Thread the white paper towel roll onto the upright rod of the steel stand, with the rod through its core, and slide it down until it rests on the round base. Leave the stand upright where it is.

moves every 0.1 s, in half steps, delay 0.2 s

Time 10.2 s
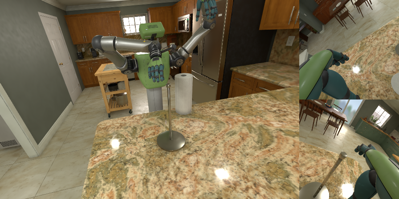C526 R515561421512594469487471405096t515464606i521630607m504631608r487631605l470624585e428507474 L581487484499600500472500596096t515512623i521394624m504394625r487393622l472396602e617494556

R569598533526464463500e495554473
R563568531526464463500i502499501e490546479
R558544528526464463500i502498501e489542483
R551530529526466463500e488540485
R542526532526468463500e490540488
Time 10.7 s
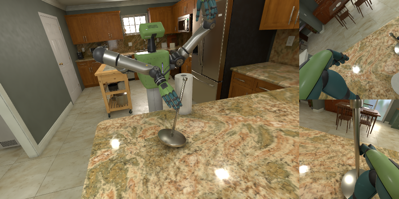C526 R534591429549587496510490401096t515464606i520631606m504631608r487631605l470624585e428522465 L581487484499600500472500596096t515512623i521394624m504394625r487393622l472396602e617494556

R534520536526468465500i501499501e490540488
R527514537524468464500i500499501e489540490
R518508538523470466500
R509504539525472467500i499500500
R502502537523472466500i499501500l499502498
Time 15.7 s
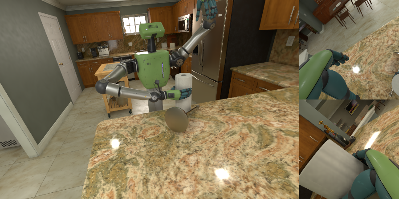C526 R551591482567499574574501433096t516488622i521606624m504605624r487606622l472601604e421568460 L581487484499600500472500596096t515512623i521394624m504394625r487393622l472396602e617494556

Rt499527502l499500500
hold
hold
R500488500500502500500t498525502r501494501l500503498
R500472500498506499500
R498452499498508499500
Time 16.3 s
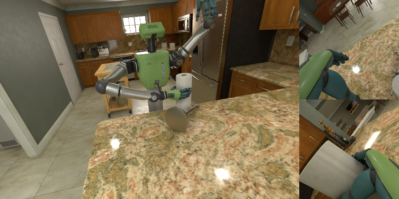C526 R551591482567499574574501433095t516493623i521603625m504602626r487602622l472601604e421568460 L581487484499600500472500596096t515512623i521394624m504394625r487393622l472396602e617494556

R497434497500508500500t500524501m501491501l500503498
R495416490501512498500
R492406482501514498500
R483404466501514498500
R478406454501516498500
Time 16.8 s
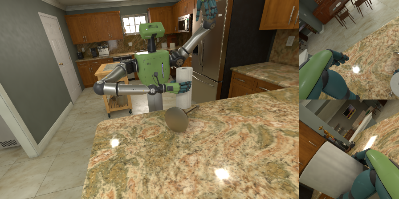C526 R551576481573500569569500427094t514494624i521603625m504602626r488602622l472605602e415572463 L581487484499600500472500596096t515512623i521394624m504394625r487393622l472396602e617494556

R475410440501516498500
R471420432501516498500
R469424427501516498500
R468426424501516498500t500521501r500493501
R468430424501516498500
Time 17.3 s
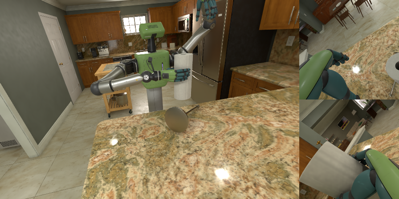C526 R546552467582499557557500418093t514494624i521603625m504602626r488602622l472605601e409570466 L581487484499600500472500596096t515512623i521394624m504394625r487393622l472396602e617494556

R468430424501516498500
R468428424501516498500
R470430425501516498500
R470430425501516498500e500472500
R470428425501516498500t500521501r500492501e503470499
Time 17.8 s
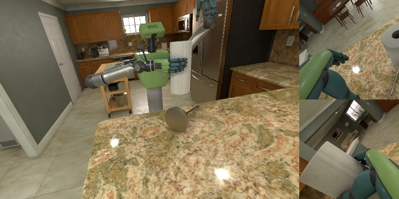C526 R537533446589498545545500411093t514494624i521603625m504602626r487602622l472605601e405559467 L581487484499600500472500596096t515512623i521394624m504394625r487393622l472396602e617494556

R469430427501516498500e507472498
R469430427498516499500e510472495
R469428423498516499500e515470495
R467432420501516498500
R466442417501516498500
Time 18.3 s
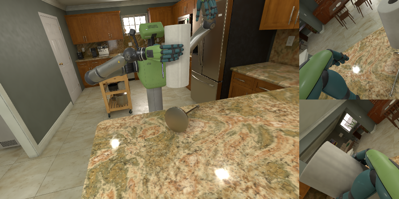C526 R529514425595497531531500405093t515494624i521603625m504602626r487602622l472605601e406552466 L581487484499600500472500596096t515512623i521394624m504394625r487393622l472396602e617494556

R466452413501518498500
R465468409501518498500t500520501r501491502
R463476403501516498500
R463488402501516498500
R465496409500516500500e532492488
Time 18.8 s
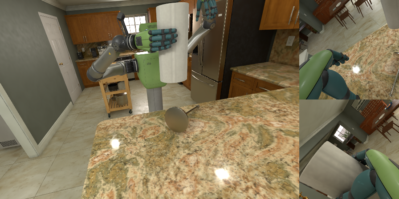C526 R520499401599496517517500401093t515494624i521603625m504602626r487602622l472605601e413547464 L581487484500600500472500596096t515512623i521394624m504394625r487393622l472396602e617494556

R470500419500514500500e531490490
R476498432501512498500t498519501i499483503m500491501r501492501
R484500451501510498500
R488498470
R493498485
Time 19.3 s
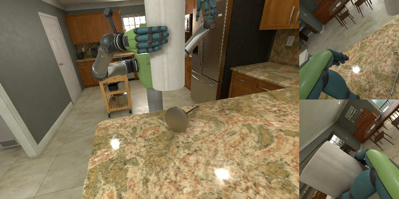C526 R512498376600495504504500400093t516494624i521603625m504602626r487601623l472605601e423546460 L581487484500600500472500596096t515512623i521394624m504394625r487393622l472396602e617494556

R499500496500502500500
hold
hold
R493508495500502500500
R484518490500504500500
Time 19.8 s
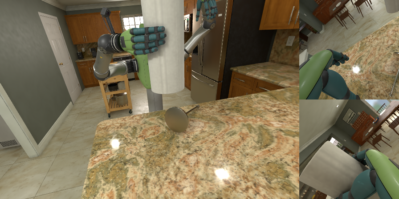C526 R510498372600495501501500400093t515493624i520602625m503601626r487601623l472605601e425545459 L581487484499600500472500596096t515512623i521394624m504394625r487393622l472396602e617494556

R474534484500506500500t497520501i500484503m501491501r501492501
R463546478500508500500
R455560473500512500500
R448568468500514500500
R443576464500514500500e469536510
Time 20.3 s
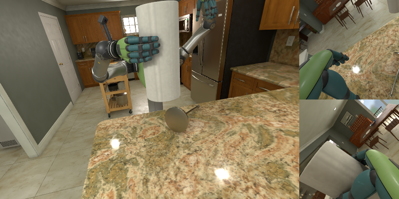C526 R505505368600495497497500400093t515493624i521602625m504601626r487601622l472605601e421550460 L581487484499600500472500596096t515512623i521394624m504394625r487393622l472396602e617494556

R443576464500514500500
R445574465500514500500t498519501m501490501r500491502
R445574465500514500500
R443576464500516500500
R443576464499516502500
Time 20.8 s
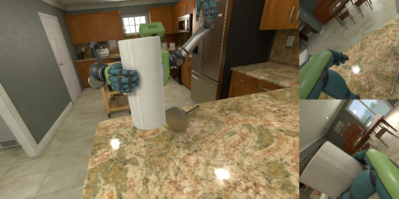C526 R490525359599495484484500401093t514493624i521602625m504601626r487601622l472605601e414560463 L581487484499600500472500596096t515512623i521394624m504394625r487393622l472396602e617494556

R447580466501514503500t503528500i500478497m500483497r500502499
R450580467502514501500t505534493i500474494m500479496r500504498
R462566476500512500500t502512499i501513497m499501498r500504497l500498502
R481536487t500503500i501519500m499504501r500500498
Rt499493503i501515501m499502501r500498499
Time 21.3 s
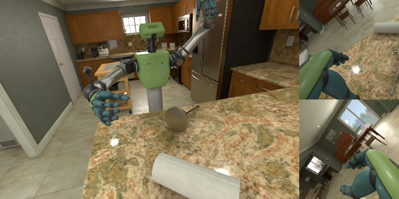C526 R475546349595496470470500405033t515527624i520571625m505580625r487596623l472605601e412571465 L581487484499600500472500596096t515512623i521394624m504394625r487393622l472396602e617494556

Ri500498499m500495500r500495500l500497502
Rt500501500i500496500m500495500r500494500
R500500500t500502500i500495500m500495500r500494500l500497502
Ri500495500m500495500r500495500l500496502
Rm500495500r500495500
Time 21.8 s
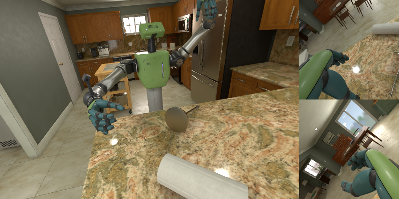C526 R472550347594496467467500405038t515529624i521585625m504580625r487592621l472602604e412574465 L581487484499600500472500596096t515512623i521394624m504394625r487393622l472396602e617494556

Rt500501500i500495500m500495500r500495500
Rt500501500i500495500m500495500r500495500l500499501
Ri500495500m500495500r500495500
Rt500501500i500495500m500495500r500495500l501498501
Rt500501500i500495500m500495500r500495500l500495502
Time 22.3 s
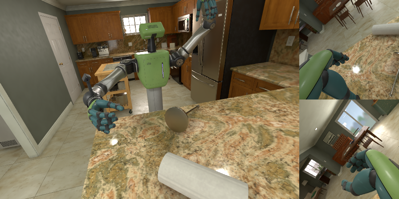C526 R472550347594496467467500405028t515532624i521578625m504572625r487584621l472598606e412574465 L581487484499600500472500596096t515512623i521394624m504394625r487393622l472396602e617494556

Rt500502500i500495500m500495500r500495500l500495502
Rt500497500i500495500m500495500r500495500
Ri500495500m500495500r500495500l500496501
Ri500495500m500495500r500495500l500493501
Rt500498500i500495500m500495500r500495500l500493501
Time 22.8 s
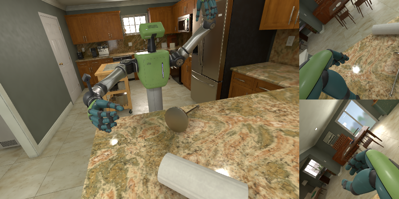C526 R472550347594496467467500405020t515533624i521570625m504565625r488577621l472592608e412574465 L581487484499600500472500596096t515512623i521394624m504394625r487393622l472396602e617494556

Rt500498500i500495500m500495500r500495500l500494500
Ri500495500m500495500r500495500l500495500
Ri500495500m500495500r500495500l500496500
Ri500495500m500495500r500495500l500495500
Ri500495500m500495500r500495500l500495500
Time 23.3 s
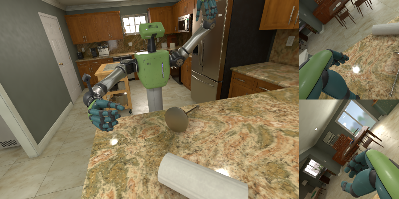C526 R472550347594496467467500405017t515528624i521563625m504557625r488569621l473582609e412574465 L581487484499600500472500596096t515512623i521394624m504394625r487393622l472396602e617494556

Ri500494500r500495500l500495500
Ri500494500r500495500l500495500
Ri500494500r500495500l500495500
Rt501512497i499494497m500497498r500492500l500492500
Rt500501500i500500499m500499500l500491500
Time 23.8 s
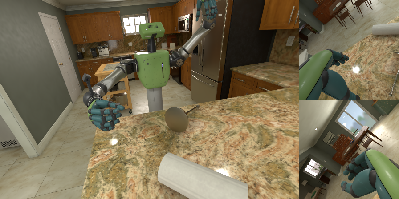C526 R472550347594496467467500405010t515528624i521555626m504551625r488561621l472575609e412574465 L581487484499600500472500596096t515512623i521394624m504394625r487393622l472396602e617494556

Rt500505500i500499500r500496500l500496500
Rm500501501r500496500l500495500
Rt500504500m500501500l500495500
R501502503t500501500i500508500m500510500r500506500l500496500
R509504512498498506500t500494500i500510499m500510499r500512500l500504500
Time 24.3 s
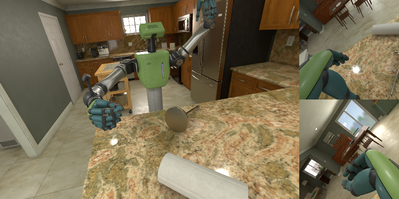C526 R472550347594496467467500405002t515533624i521551626m504550625r488554622l472566609e412574465 L581487484499600500472500596096t515512623i521394624m504394625r487393622l472396602e617494556

R520506526496494511500t500488500i500519501m500514500r500517500l500509500
R534508546495492519500t500483500i500517500m500514500r500517500l501512500
R544510561493490525500t500484500i500519500m500517500l500514500
R552512572492486529500m500515500r500511500l500511500
R559516577493484531500t500495500r500507500l500507500
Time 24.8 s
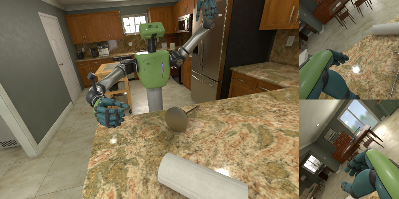C526 R477552353596504471471495404026t515525624i521567626m504565625r487568622l472570609e408573467 L581487484499600500472500596096t515512623i521394624m504394625r487393622l472396602e617494556

R560516579490484533500
R562516582490484535500e474470514
R562516582491484535500e481472510
R562516582492484533500e490480505
R562518580492484533500e496486501
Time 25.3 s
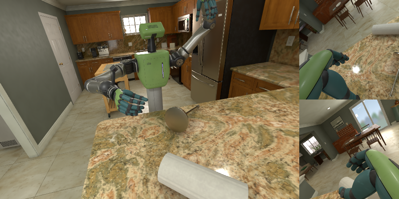C526 R492557374594530482488480403050t515514624i521579625m504579625r487579622l473582610e398566472 L581487484499600500472500596096t515512623i521394624m504394625r487393622l472396602e617494556

R564516583490484533500e503486497
R564514583490484533500e509484493
R565516583491484535500e515482488
R565518583491484535500e523480483
R566518582490484533500e528478481
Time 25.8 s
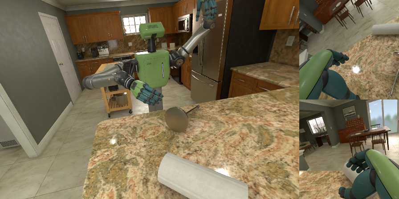C526 R508562397582557490509471405050t515514624i521579625m504579625r487580622l473582610e397562472 L581487484499600500472500596096t515512623i521394624m504394625r487393622l472396602e617494556

R564516581490484533500
R562518580492484533500
R564520581491486535500
R565522583490486535500e562464471
R564526581490484533500
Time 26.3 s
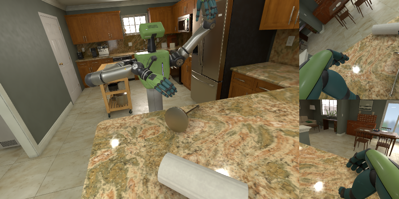C526 R525568420561579495532469411050t515514624i521579625m504579625r487580622l473582610e406556466 L581487484499600500472500596096t515512623i521394624m504394625r487393622l472396602e617494556

R562532576492484533500
R563542574492484533500
R561552571490486533500
R557560565490486535500e593478483
R553564560490486533500e595480490
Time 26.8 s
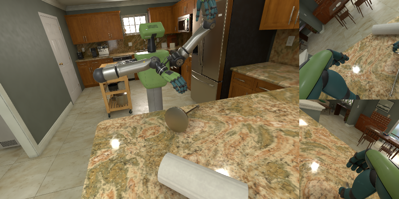C526 R541577442534594493554475420050t515514624i521579625m504579625r487580622l473582610e426548459 L581487484500600500472500596096t515512623i521394624m504394625r487393622l472396602e617494556

R550572555492484533500e596492494
R548578549492484533500e596500499
R541576540491486531500
R533570533490488526500
R523554523495492519500
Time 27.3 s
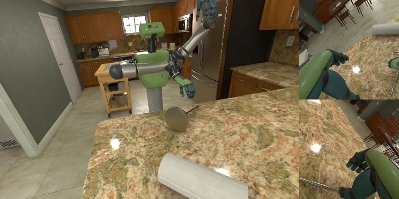C526 R555596458504599487571488430050t515514624i521579625m504579625r487580622l473582610e452545456 L581487484500600500472500596096t515512623i521394624m504394625r487393622l472396602e617494556

R516534514498496512500
R506516506498498506500
hold
hold
R500502500
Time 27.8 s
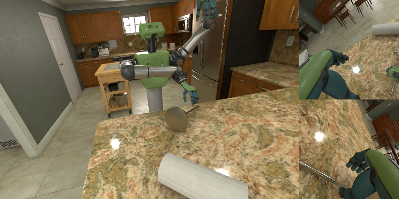C526 R560609463489598482577497436050t515514624i521579625m504579625r487580622l473582610e466548458 L581487484499600500472500596096t515512623i521394624m504394625r487393622l472396602e617494556

R498512499
R497524497
R493544495503498499500e494520498
R491560495
R492560493
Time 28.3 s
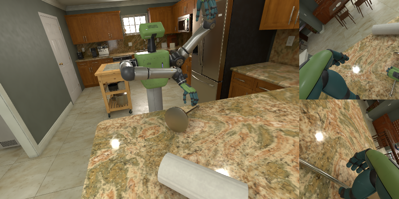C526 R559613463489598482577497436050t515514624i521579625m504579625r487580622l473582610e466549457 L581487484499600500472500596096t515512623i521394624m504394625r487393622l472396602e617494556

R495554492t500504500i500497500m500498500r500497500l500499500
R494542494t500505500i500498500m500499500l500496500
R495528496t501515498i500493499m500497499r500497500
R499516497t500501500i500499500m500500501
Rt500509499i500495500m500497500
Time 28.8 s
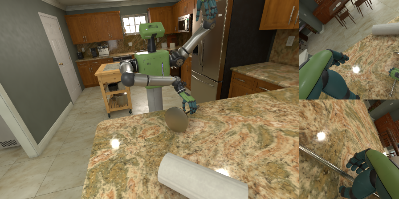C526 R558627461490598483577497436045t515518624i521577625m504578625r487577622l473579610e464558457 L581487484499600500472500596096t515512623i521394624m504394625r487393622l472396602e617494556

R500500500t499494501i500501501m500498501
Rt500499501i500499500r500497500l500499500
Rt500500501i500496500m500495500r500495500l500497500
Rm500495500r500495500l500497500
Rt500500499i500499500m500498500r500496500l500496500
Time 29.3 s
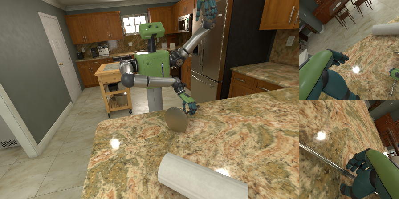C526 R557628461490598483577497436038t515521624i521574625m504575625r488575622l473577610e464559457 L581487484499600500472500596096t515512623i521394624m504394625r487393622l472396602e617494556

Rt500507499i500497500m500498500l500497500
Rt499500500i500499500m500498500l500499500
Rt500506499i500497499l500499500
Rt500497500i500501500
Rt500501500i500498500m500497500r500497500l500498500
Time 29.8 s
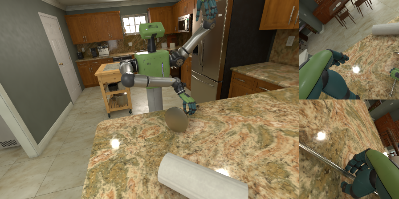C526 R557628461490598483577497436028t515526624i521569625m504570625r488570622l473573610e464559457 L581487484499600500472500596096t515512623i521394624m504394625r487393622l472396602e617494556

Rt500502501i500497501m500495500r500495500l500496500
Rt500503501m500495500r500495500l500496500
Rt500504500i500496500m500495500r500495500l500495500
Rt500504500i500494500m500495500r500495500l500495500
Rt500505500m500495500r500495500l500494500
Ri500495500m500495500r500495500l500494500
Rt500504500i500494500m500495500r500499500l500494500
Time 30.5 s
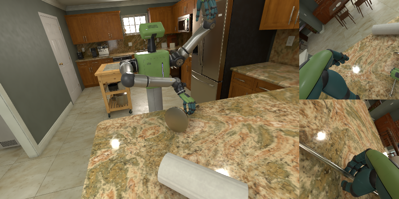C526 R557628461490598483577497436018t515530624i521564625m504563625r488563622l472567610e464559457 L581487484499600500472500596096t515512623i521394624m504394625r487393622l472396602e617494556

Rt500505500i500494500m500494500r500501500l500494500
Rt500505500i500494500m500497500l500494500
Rt500507498i500496499m500498499r500498499l500494500
Rt502519492i499490495m500495496r500497499
Rt504531485i499484492m501491495r500495498
